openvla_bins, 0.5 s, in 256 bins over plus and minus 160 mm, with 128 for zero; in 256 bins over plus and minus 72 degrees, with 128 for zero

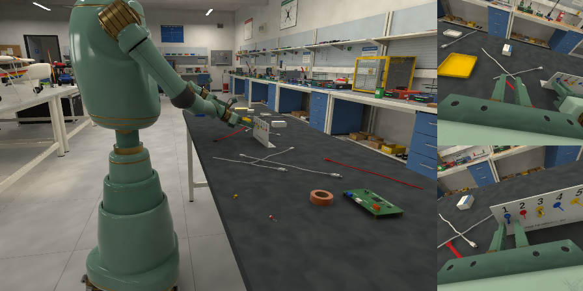R 157 -100 1342, 90 34 28, 19 29 -94, 18. L 41 -222 1489, 90 35 26, 17 28 -95, 19. Base. Camera 354, 0 -96 -29

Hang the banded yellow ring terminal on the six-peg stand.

121 126 126 128 128 128 45 128 128 128 128 128 128 44 128 128 128
